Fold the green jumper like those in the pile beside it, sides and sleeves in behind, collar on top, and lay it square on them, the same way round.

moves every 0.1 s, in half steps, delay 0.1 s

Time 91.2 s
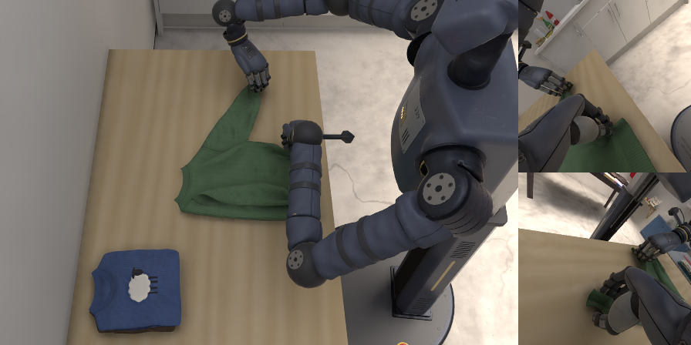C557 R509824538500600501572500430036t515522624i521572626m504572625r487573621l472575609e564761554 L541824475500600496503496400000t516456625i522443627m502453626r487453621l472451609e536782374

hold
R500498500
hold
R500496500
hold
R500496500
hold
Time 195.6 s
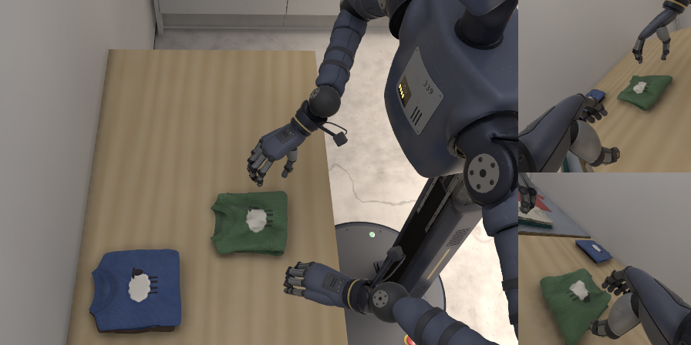C557 R518801439484596476415474454060t515509624i521584625m504585625r487585622l472587609e572755540 L538793368481596520586526457060t515491624i521416625m504416625r487416621l473413609e613714295

R499500506 L491500511500504500500 B501500506
R500500507500502500500 L494502509500504500500
R503500508 L496500508
R502500506500502500500 L496498505500502500500
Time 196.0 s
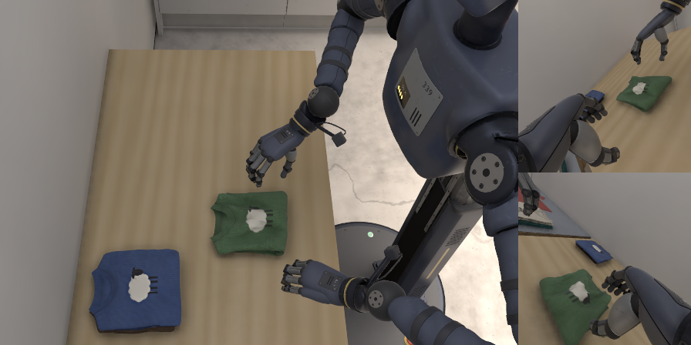C557 R518801440484596476415474454060t515509624i521584625m504585625r487585622l472587609e571754540 L536794369482596520586526456060t515491624i521416625m504416625r487416621l473413609e612716295

R501500504e498496504 L498500504
Re495496503
hold
hold
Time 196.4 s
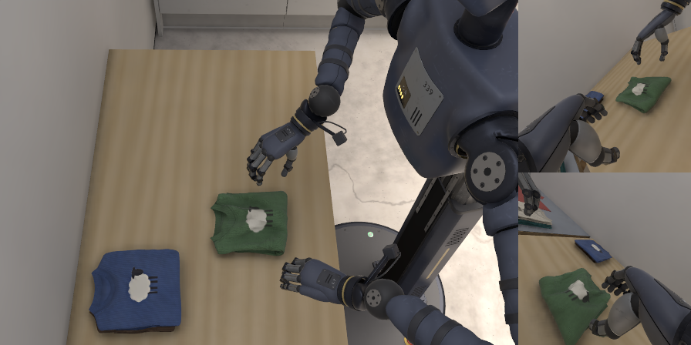C557 R518801440483596476415474455060t515509624i521584625m504585625r487585622l472587609e571753540 L536794370482596520586526455060t515491624i521416625m504416625r487416621l473413609e611716295

hold
R503500501498500501500 L500502507501500502500
R507500500499502503500 L500504514502498503500
R510502501498504504500 L498508523502498503500
R513502498496504505500 L498510530505498504500
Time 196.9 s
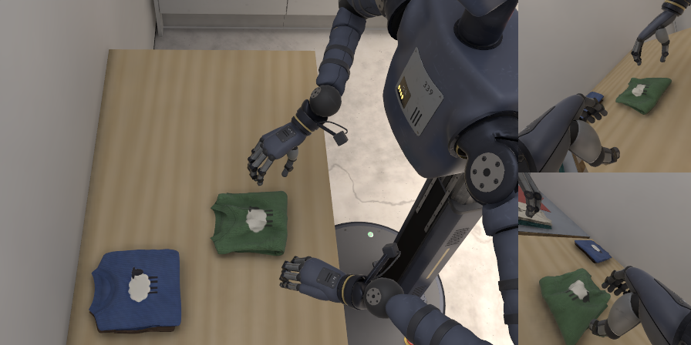C557 R519801440482595475415472456060t515509624i521584625m504585625r487585622l472587609e573754540 L536794372480596521586527456060t515491624i521416625m504416625r487416621l473413609e611719296

R516504499496504508500 L498514537506496506500
R518506498494504509500 L497516543506496508500
R519506500494504509500 L495516544507496510500
R519506500497506509500 L497516543508496509500
